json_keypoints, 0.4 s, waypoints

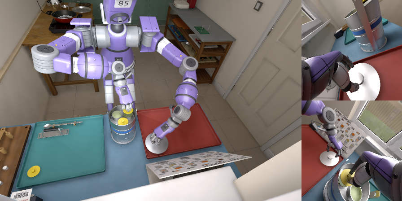R 448 11 222, 0 0 -100, 97 23 0, 3, tips 16 33 124, 16 57 126, 7 45 63, -10 44 56. L 572 174 72, 0 0 -100, -31 95 0, 52, tips 15 -14 124, 24 -81 125, 6 -80 125, -10 -40 67. Base. Camera 990 -51 879, -65 22 -73, 22 97 10
{"right": {"points": [447.7, 11.8, 342.3, 437.0, 8.8, 222.3, 459.2, 14.1, 222.3], "thumb": [15.5, 33.4, 124.0], "index": [15.8, 57.4, 125.8], "middle": [6.7, 45.2, 62.8], "ring": [-9.9, 43.6, 55.8]}, "left": {"points": [571.8, 174.1, 191.8, 560.6, 208.5, 71.9, 582.9, 140.4, 71.7], "thumb": [14.8, -13.7, 124.1], "index": [23.6, -80.6, 125.0], "middle": [6.5, -80.1, 125.0], "ring": [-9.9, -40.3, 66.5]}, "base": [0.0, 0.0, 0.000]}

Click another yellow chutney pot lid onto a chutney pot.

{"right": {"points": [449.9, 11.2, 338.3, 440.3, 8.6, 218.3, 459.8, 13.5, 218.3], "thumb": [16.8, 40.9, 121.8], "index": [16.7, 49.7, 123.5], "ring": [-9.9, 43.2, 55.8]}, "left": {"points": [571.9, 174.0, 191.8, 560.5, 208.7, 72.0, 582.7, 140.4, 71.6], "thumb": [15.0, -13.4, 124.1], "index": [23.4, -80.0, 125.2], "middle": [6.5, -79.4, 125.1], "ring": [-9.9, -40.3, 66.6]}, "base": [0.2, 0.3, 0.000]}
